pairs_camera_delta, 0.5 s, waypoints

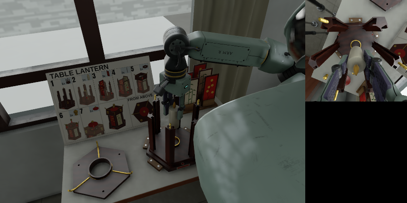R 74 34 700, 5 79 62, -72 -40 57, 37. Base. Camera 653, -4 -79 -62

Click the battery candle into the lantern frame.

position x=+3 y=+55 z=+41 rotation rx=+0.0 ry=-0.7 rz=-0.4 grip=-5 | base forward=+0 left=+0 turn_left=+0.0
